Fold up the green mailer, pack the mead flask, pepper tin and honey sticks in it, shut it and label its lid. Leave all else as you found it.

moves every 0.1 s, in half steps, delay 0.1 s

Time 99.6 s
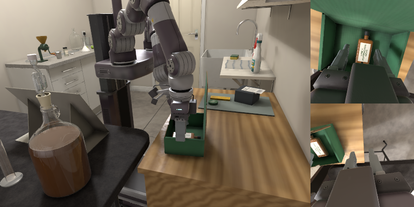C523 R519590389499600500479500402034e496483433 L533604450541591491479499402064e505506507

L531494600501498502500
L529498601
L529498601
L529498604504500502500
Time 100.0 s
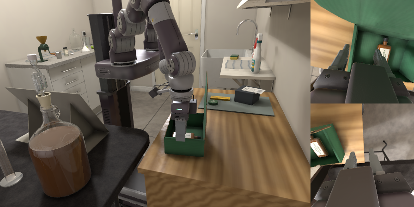C523 R519590389499600500479500402034e496483433 L540603470540591491480499402064e510493514

L531500602502500503500
L534500600
L540502598501498502500
L546504593
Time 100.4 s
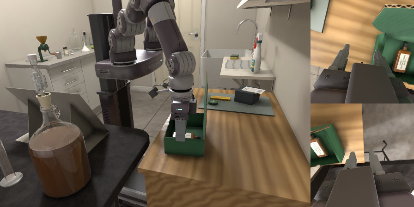C523 R519590389499600500479500402034e496483433 L547604492538592491480499402064e516488525

L553504588501500502500
L560506585502500503500
L566508580
L570508575
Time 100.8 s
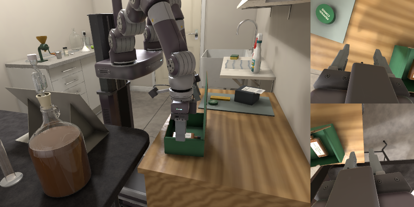C523 R519590389499600500479500402034e496483433 L560605509536593492479499402064e526488537

L572508571501500502500
L575510568
L574510567501498502500
L570508562501498502500
